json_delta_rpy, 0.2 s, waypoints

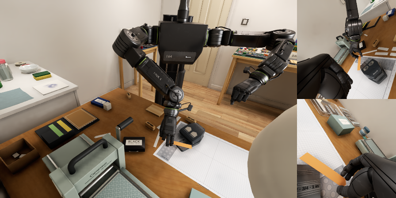R 573 -87 44, -1 0 -100, 97 -23 -1, 19, tips 13 23 105, 20 54 105, 6 54 105, -8 34 54, -17 33 49. L 497 175 204, 8 -17 -98, -41 89 -19, 0, tips 18 -37 67, 15 -41 105, 5 -37 63, -9 -34 55, -19 -32 50. Base. Camera 999 -198 520, -85 2 -53, 0 100 4

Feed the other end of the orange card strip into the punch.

{"right": {"position": {"x": 22.7, "y": -7.0, "z": -1.6}, "rotation": {"roll": -0.2, "pitch": -0.6, "yaw": 26.5}, "grip": 0.05, "thumb": {"thumb_x": 0.0, "thumb_y": 3.1, "thumb_z": -0.7}, "index": {"index_x": -0.2, "index_y": -0.8, "index_z": -0.6}, "middle": {"middle_x": -0.1, "middle_y": -1.8, "middle_z": -0.7}, "ring": {"ring_x": -0.7, "ring_y": 0.1, "ring_z": 0.5}, "little": {"little_x": 0.2, "little_y": 0.0, "little_z": -0.1}}, "left": {"position": {"x": -0.1, "y": 0.5, "z": 0.0}, "thumb": {"thumb_x": 0.0, "thumb_y": -0.1, "thumb_z": 0.1}, "index": {"index_x": -0.4, "index_y": -0.8, "index_z": -0.3}, "middle": {"middle_x": -0.2, "middle_y": 0.1, "middle_z": 0.4}, "ring": {"ring_x": 0.0, "ring_y": 0.0, "ring_z": -0.1}, "little": {"little_x": -0.3, "little_y": 0.0, "little_z": 0.6}}, "base": {"forward": 0.1, "left": 0.1, "turn_left": 0.0}}
